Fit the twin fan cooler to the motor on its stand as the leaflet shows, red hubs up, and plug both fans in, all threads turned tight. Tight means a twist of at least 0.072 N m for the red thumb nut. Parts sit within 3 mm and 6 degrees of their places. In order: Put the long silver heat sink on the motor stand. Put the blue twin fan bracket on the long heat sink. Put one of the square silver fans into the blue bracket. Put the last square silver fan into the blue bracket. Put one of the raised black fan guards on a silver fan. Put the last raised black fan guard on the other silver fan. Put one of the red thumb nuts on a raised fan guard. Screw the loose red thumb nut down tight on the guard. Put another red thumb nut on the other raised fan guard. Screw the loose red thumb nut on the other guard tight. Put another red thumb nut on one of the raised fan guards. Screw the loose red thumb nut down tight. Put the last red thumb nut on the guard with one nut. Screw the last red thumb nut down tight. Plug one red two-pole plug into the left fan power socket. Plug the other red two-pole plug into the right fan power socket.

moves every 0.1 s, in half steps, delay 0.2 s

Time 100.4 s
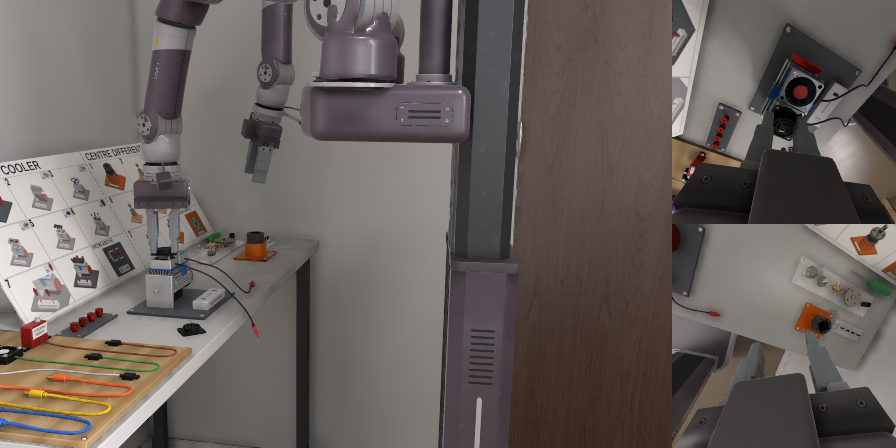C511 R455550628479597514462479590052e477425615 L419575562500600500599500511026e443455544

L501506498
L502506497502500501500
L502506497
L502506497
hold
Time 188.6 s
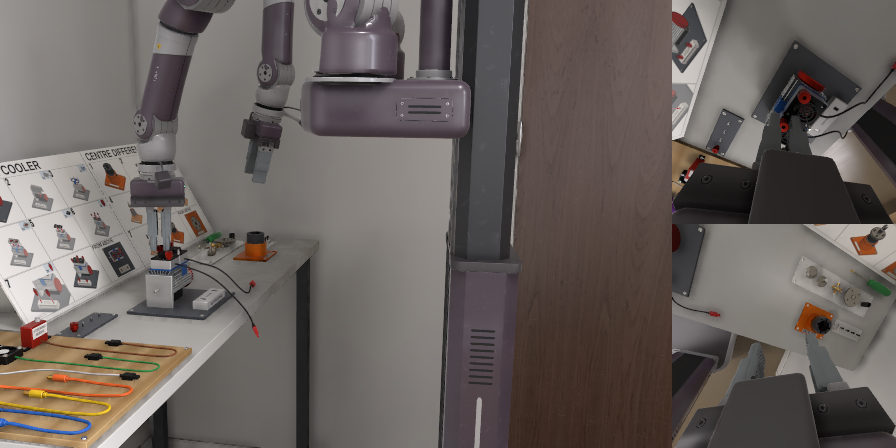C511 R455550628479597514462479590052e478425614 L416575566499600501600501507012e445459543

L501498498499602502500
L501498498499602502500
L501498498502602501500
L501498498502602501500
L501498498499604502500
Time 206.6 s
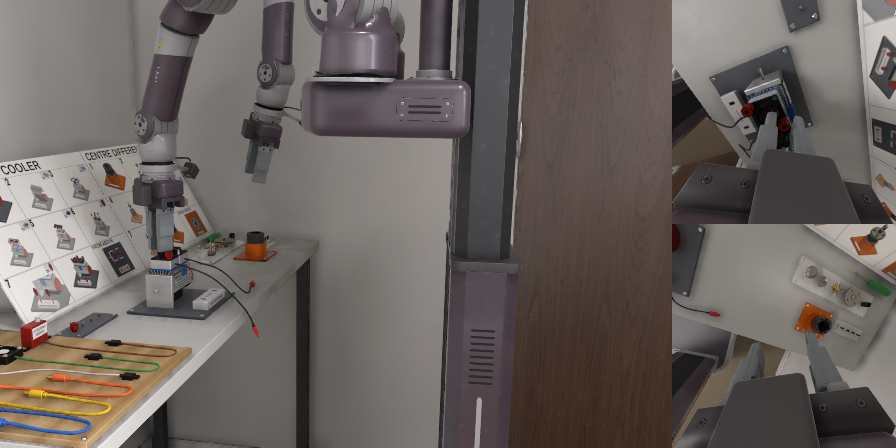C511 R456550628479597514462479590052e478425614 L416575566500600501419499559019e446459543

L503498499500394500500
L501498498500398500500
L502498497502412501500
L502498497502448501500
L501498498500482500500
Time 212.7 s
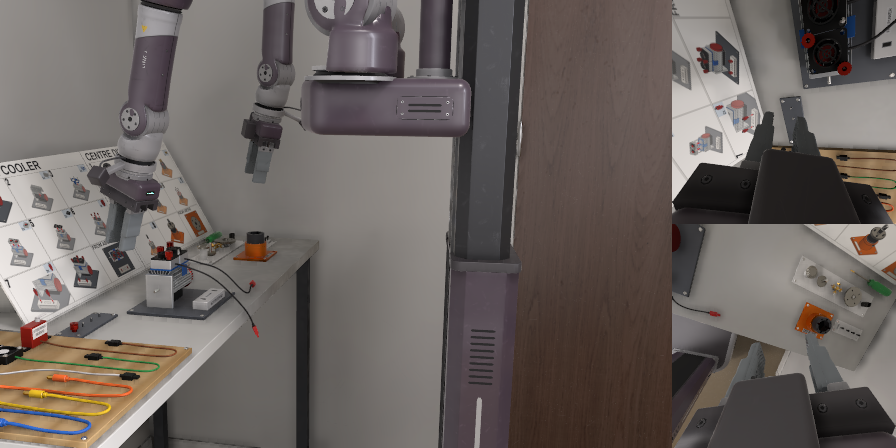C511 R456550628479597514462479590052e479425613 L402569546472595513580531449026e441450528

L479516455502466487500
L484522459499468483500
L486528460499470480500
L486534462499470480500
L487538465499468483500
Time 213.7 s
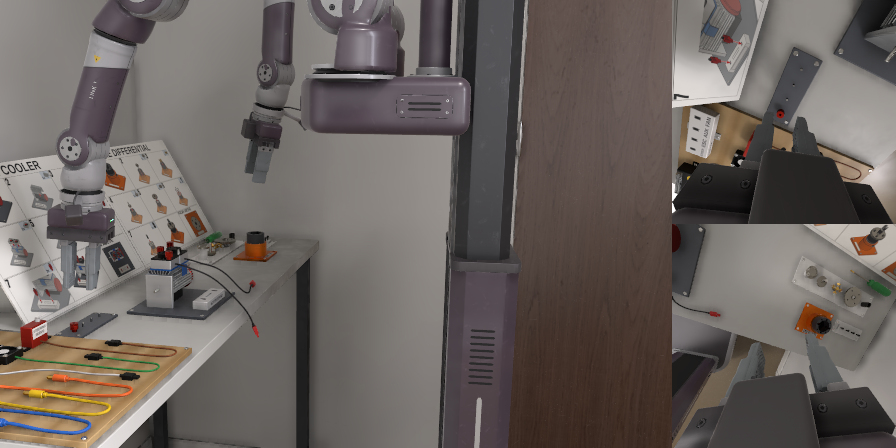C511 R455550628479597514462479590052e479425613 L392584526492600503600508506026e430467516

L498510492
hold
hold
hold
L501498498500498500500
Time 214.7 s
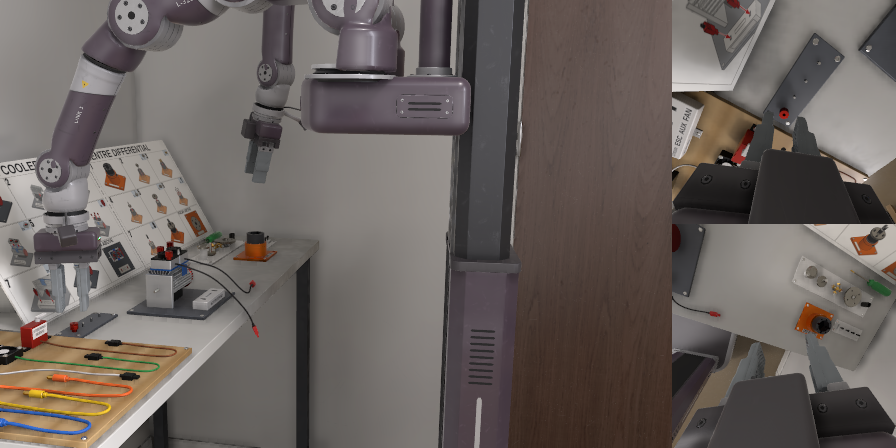C511 R455550628479597514462479590052e479425613 L390592522500600501598500519026e429476513

L501520498
hold
hold
L503498499499500502483
hold
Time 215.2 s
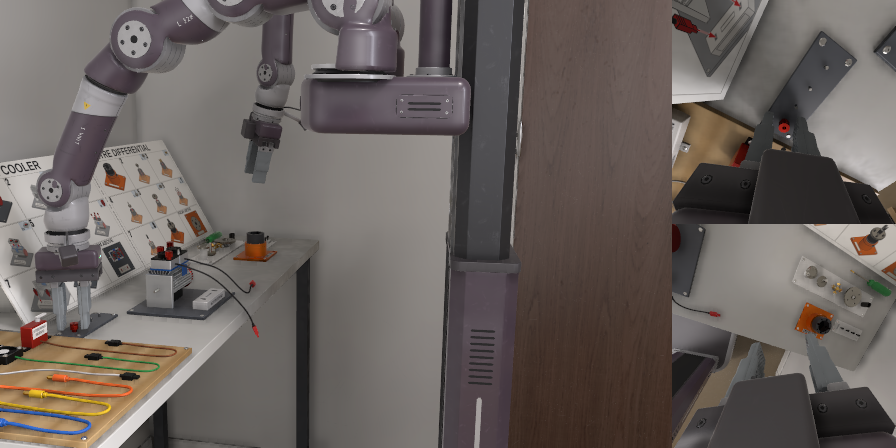C511 R455550628479597514462479590052e479425613 L390599522500600501598500519026e430484513

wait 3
L501498498500500500496
hold
hold
L504468505502496504500
L505438510503490509500
L511422519506482516500
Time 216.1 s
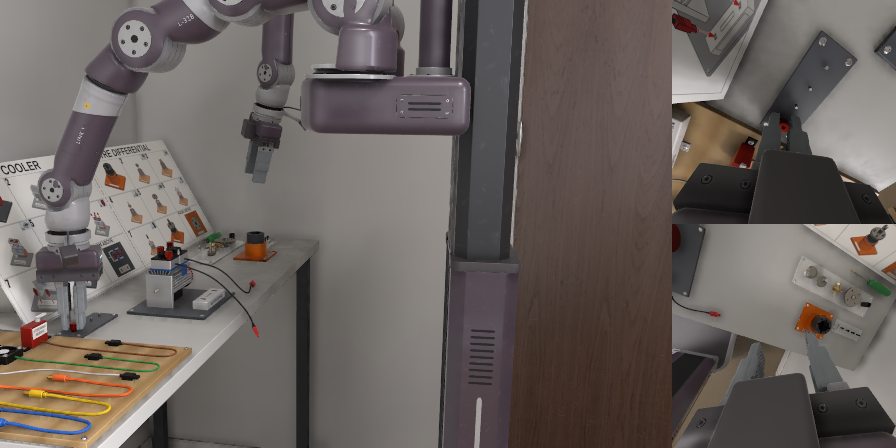C511 R455550628479597514462479590052e479425613 L390599522499600500598501519012e430484513

L519418526507476522500
L522416531511472524500
L522416536515472522500e541416515
Re499500502 L523422541516472520500e563436510
L530430546518474516500
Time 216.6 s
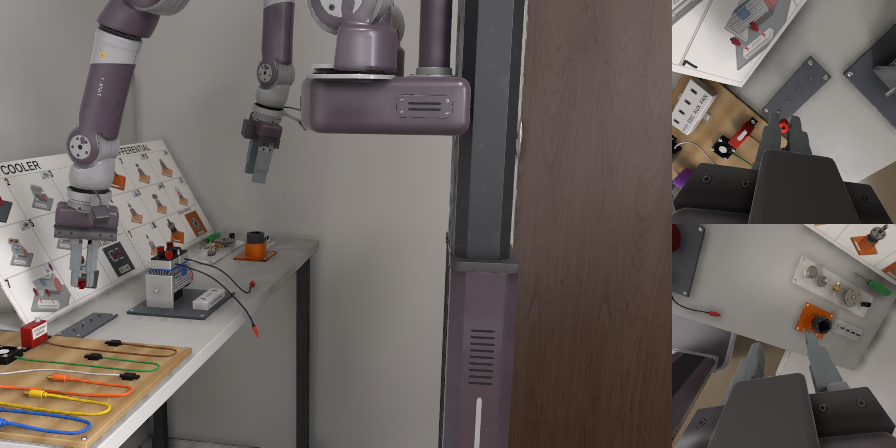C511 R456550628479597514462479590052e479425613 L393579528482598505592515536012e433460517

L547446560516476505500
L559460574513478492500
L550480566507484486500
L533494545502490487500
L522500529500494488500
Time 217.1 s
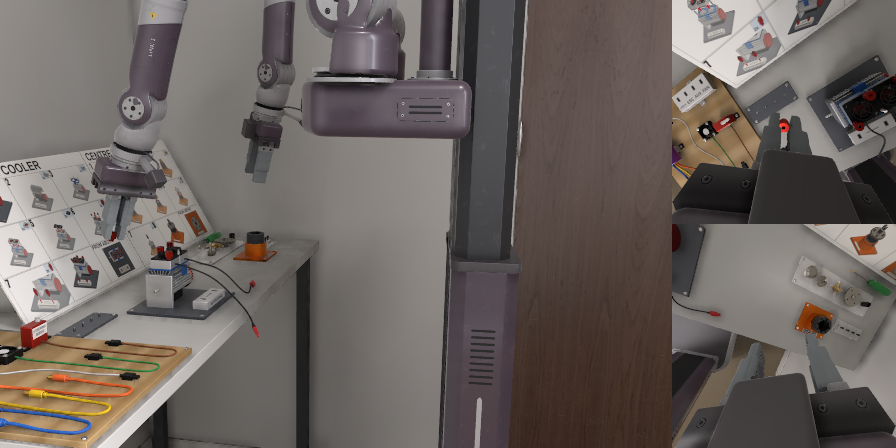C511 R456550628479597514462479590052e479425614 L404563542471595512579517559012e447445523

L521502523499496490500
L521500523498496492500
L521500523498496492500
L518500524498496492500
L522504524498496492500
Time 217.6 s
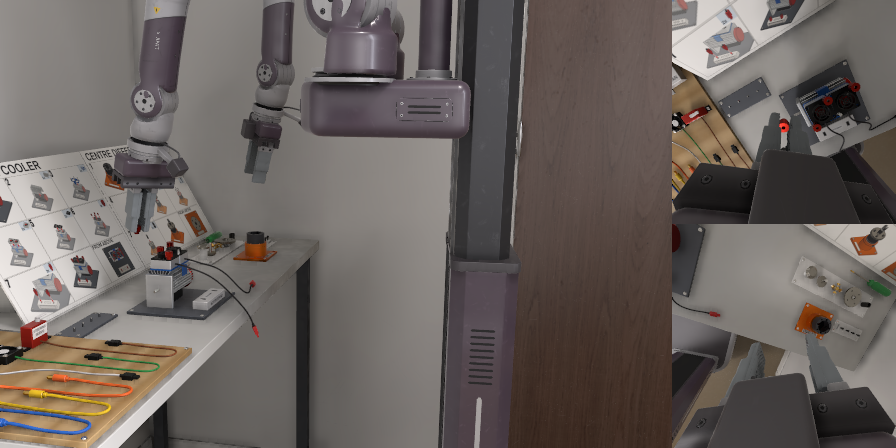C511 R455550628479597514462479590052e479425614 L411563551480597511576508564012e444442532

L525508524497496491500
L525510524495496490500
L523510523494494491500
L523510523494494491500
L525510524495494490500
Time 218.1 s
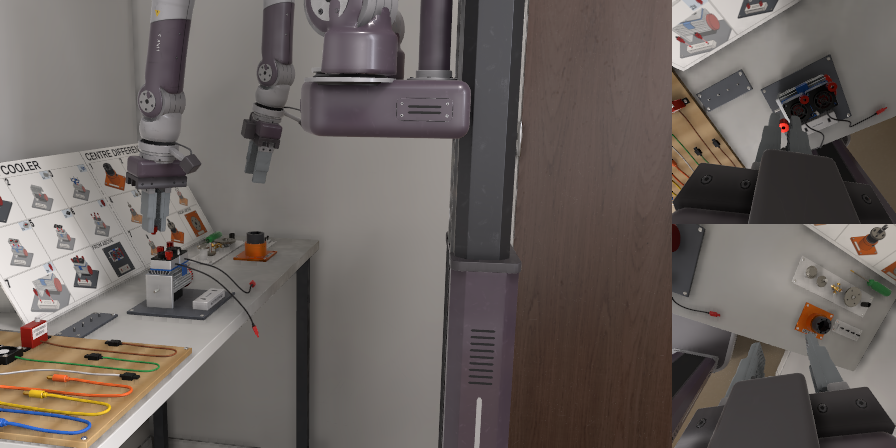C511 R455550628479597514462479590052e479425614 L416565558489599508574503567012e443443539

L524512525497494491500
L527518528495492490500
L526516526495482492500
L516508513498458496500
L506500502501436498500
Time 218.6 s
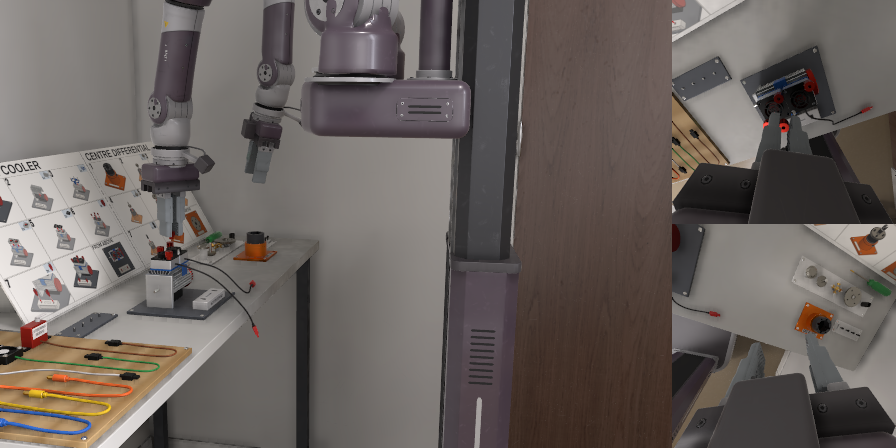C511 R455550628479597514462479590052e479425614 L423569565497600502570500572012e446448546

L502498497501418498500
L501498498501414498500
L501498498500420500500
L501498498500436500500
L501498498500466500500
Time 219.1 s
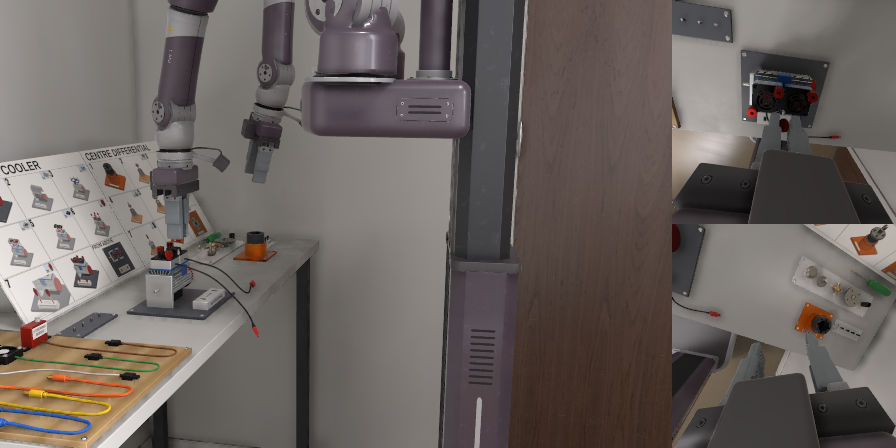C511 R455550628479597514462479590052e479425613 L425570567500600501517499599012e447449548

hold
hold
hold
L501502498
L503508499502500501490
L503510499
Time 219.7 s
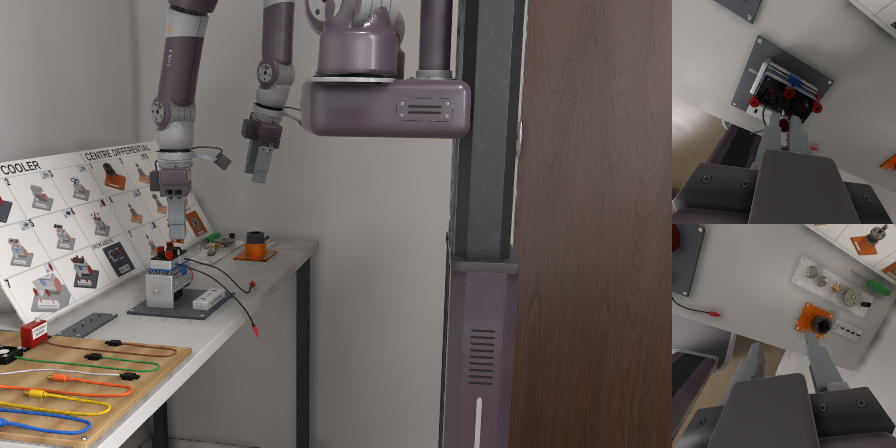C511 R455550628479597514462479590052e479425614 L425570567500600501488499599012e447449548

L501508498
L502508497
L502508497
L501508498
L501510498
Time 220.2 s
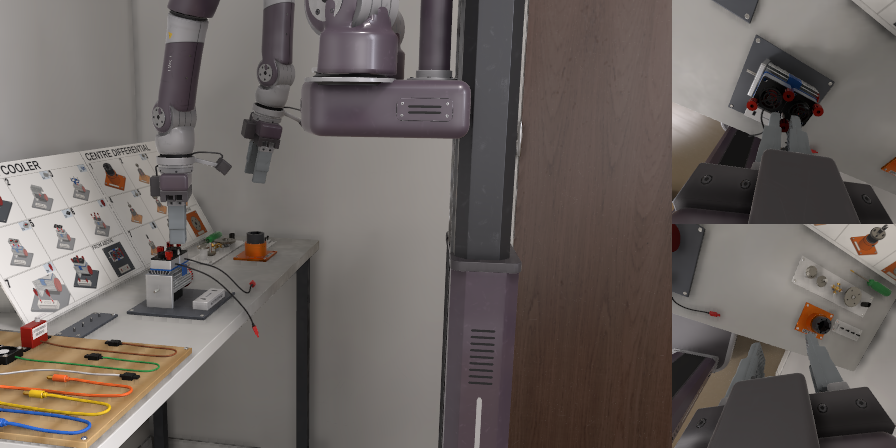C511 R455550628479597514462479590052e479425614 L425572567499600501488499599012e446451548

L501508498
L501498498
L501494498
hold
hold
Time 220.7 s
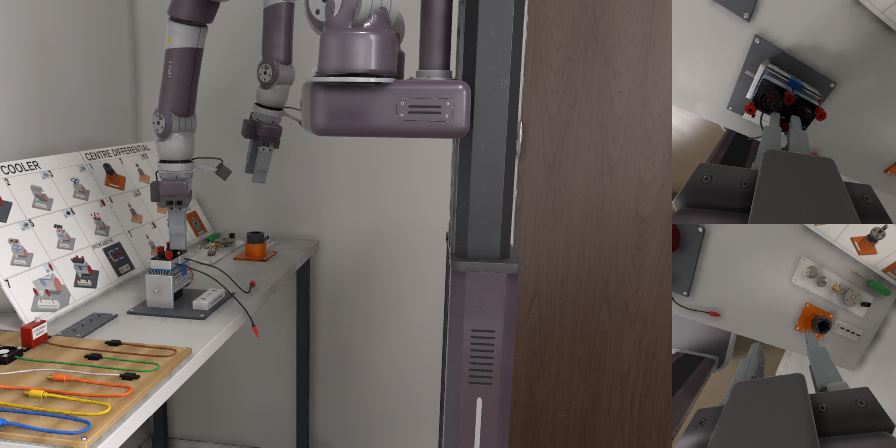C511 R455550628479597514462479590052e479425614 L425574567499600501488499599012e446453548

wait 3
L502496497
hold
L502496497
hold
L502500497
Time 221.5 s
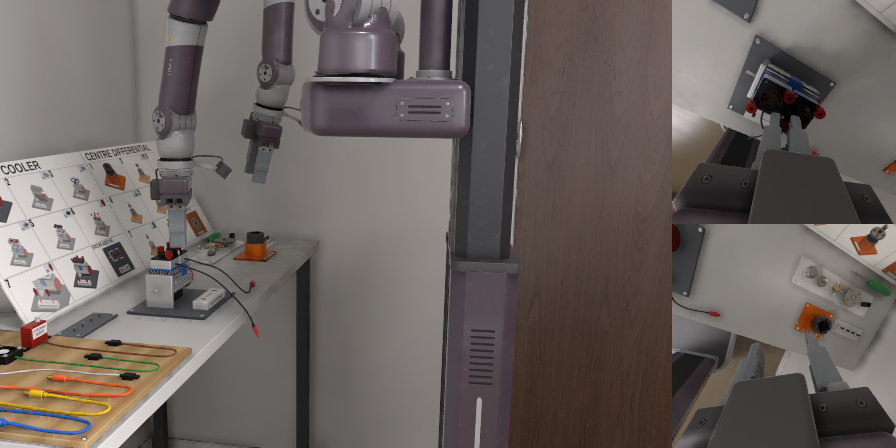C511 R455550628479597514462479590052e479425614 L425574567499600501488499599012e446453548

L501502498
L501504498
L501506498
L501506498
L501504498
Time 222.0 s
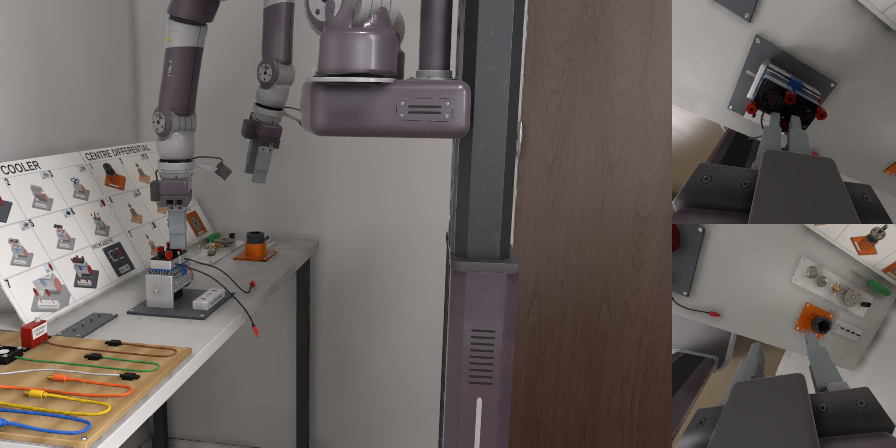C511 R455550628479597514462479590052e479425614 L425575567499600501488499599012e446453548

L501504498
L502506497
L502508497
L502512497
hold
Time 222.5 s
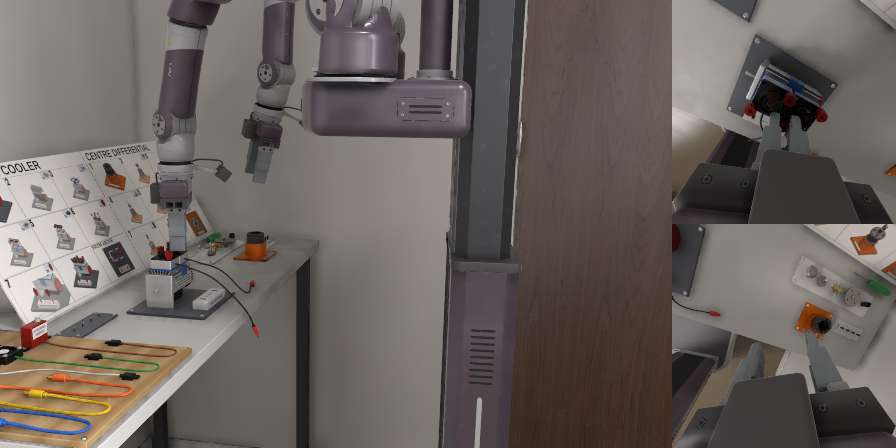C511 R456550628479597514462479590052e479425614 L425575567499600501488499599012e446454548

L501498498
hold
hold
hold
hold
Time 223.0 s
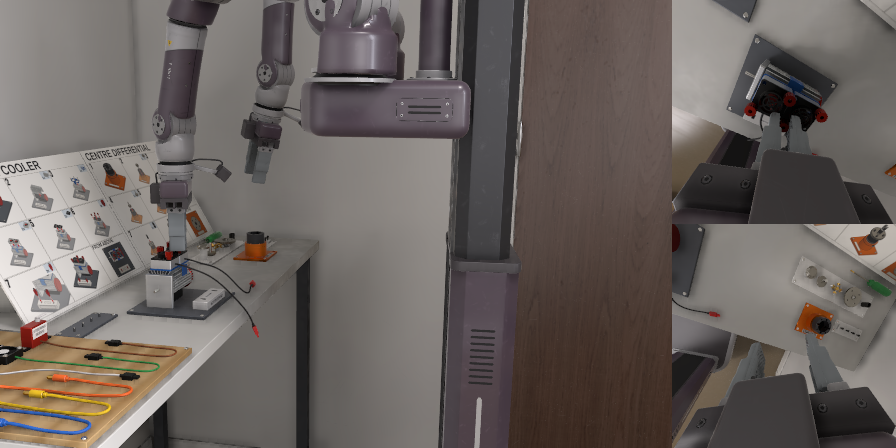C511 R455550628479597514462479590052e479425614 L424575567499600501488499599012e446454548

hold
L502500497500534500500
L502500497500570500500
L502500497499590502500
L502500497499598502500
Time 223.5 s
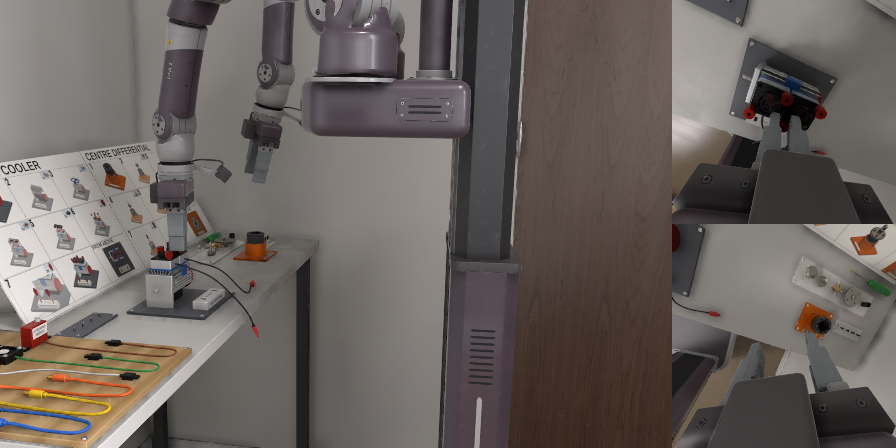C511 R455550628479597514462479590052e479425613 L425575567499600501505499600012e446454548

L502500497500602500500
L502500497500602500500
L502500497500602500500
L501500496499604502500
L501500496499604502500
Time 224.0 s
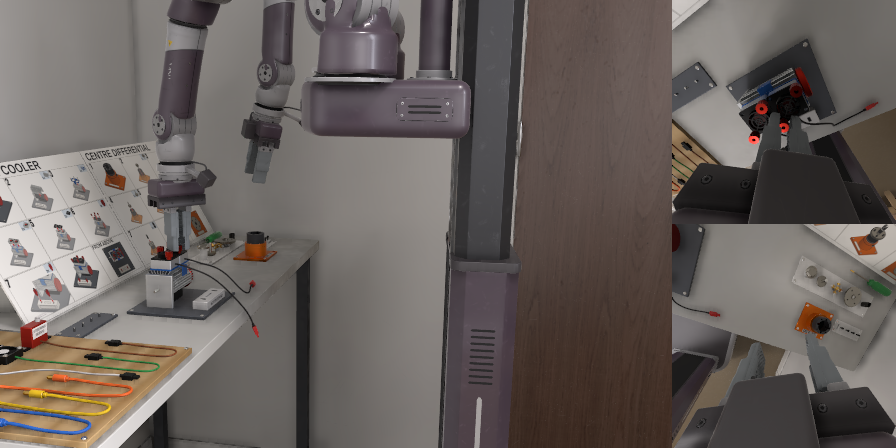C511 R455550628479597514462479590052e479425613 L425575567499600501582500557012e446454548

L501500496500602500500
L501500496500602500500
L501500496499602502500
L501500496499602502500
L501500496499602502500
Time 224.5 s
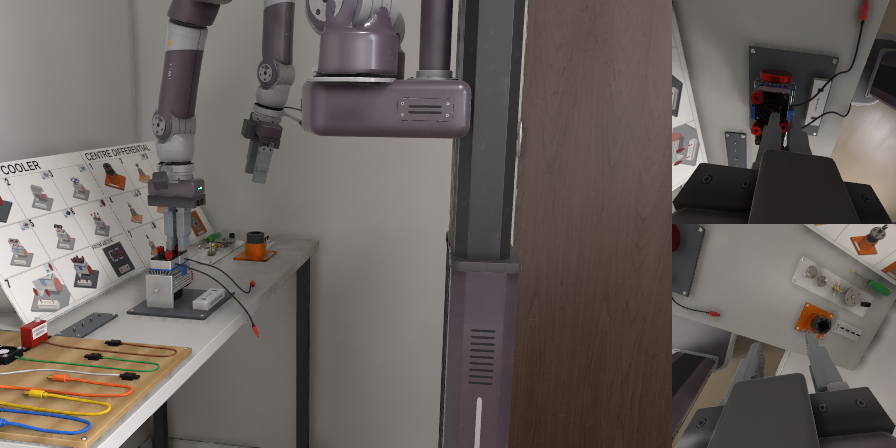C511 R456550628479597514462479590052e479425613 L425575567500600501594501465012e446454548

L501500496501602503500
L501500496501602503500
L501500496499602502500
L501500496499602502500
L499500497500596500500
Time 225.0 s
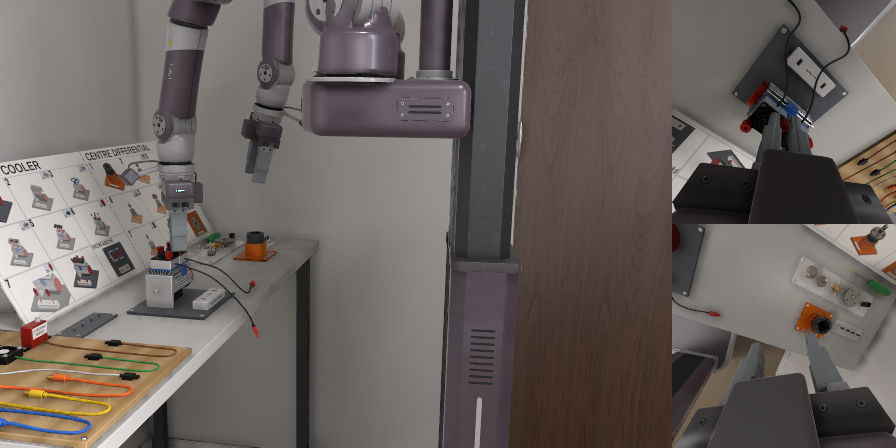C511 R456550628479597514462479590052e479425613 L425575567499600501525501403012e446454548

L499498497500580500510
L499498497500548500507
hold
L499498497501502503500
hold
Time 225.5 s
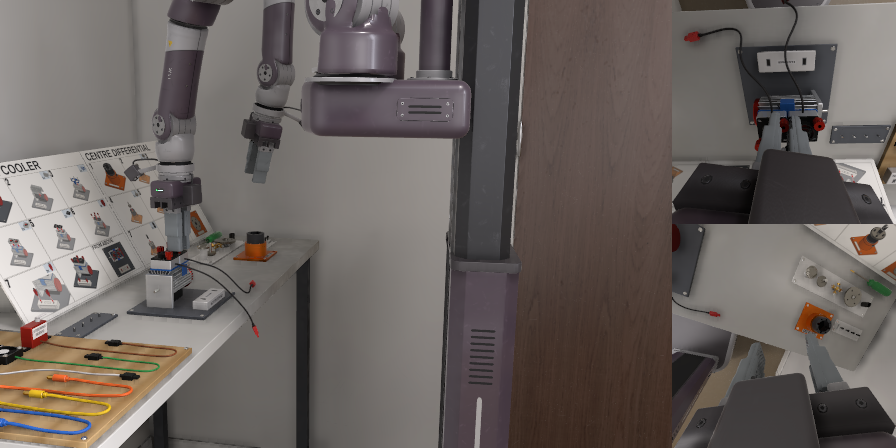C511 R455550628479597514462479590052e479425613 L425575567500600501459501409012e446455548

hold
L501498498500492500500
L501498498500464500500
L503496499500432500500
L501496498500410500500
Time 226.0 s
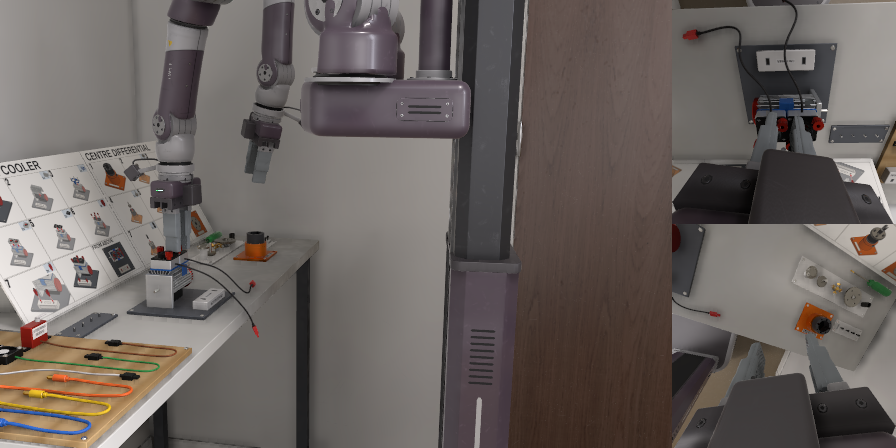C511 R455550628479597514462479590052e479425613 L424576567499600501464500407019e446455548

L501496498501400498500
L502496497501396498500
L502498497500396500500
L501500498500396500500
L501498498500396500500
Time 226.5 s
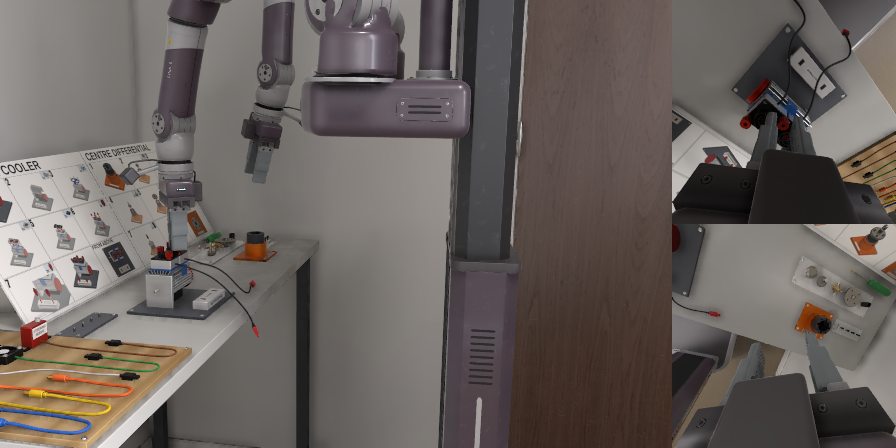C511 R455550628479597514462479590052e479425613 L425575567500600501549501413019e446454548

L501498498500398500500
L503498499500396500500
L503498499501394498500
L502498497501396498500
L502498497500394500500
